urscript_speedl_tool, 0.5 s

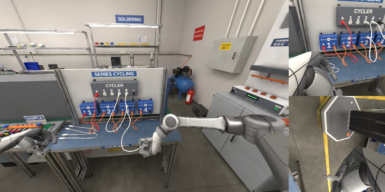R -29 484 353, -87 41 29, 6 66 -75, 0, tips 18 41 120, 19 61 123, 7 49 68, -11 46 60. L -390 376 274, 57 82 10, 17 0 -98, 11, tips 17 -31 122, 18 -70 123, 7 -47 80, -11 -43 71. Base. Camera 1338, 0 44 90, 100 0 0

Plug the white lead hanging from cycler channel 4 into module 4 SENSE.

speedl(in_tool([0.007, -0.113, -0.062, -0.30, 0.21, -0.61]), a=5) # right
rq_move(255) # right
set_thumb([0.000, 0.000, 0.000]) # right
set_index([0.000, 0.000, 0.000]) # right
set_middle([0.000, 0.000, 0.000]) # right
set_ring([0.000, 0.000, 0.000]) # right
speedl(in_tool([0.000, 0.000, 0.000, 0.00, 0.00, 0.00]), a=5) # left
rq_move(229) # left
set_thumb([0.000, 0.000, 0.000]) # left
set_index([0.000, 0.000, 0.000]) # left
set_middle([0.000, 0.000, 0.000]) # left
set_ring([0.000, 0.000, 0.000]) # left
set_base([0.000, 0.000, 0.000])
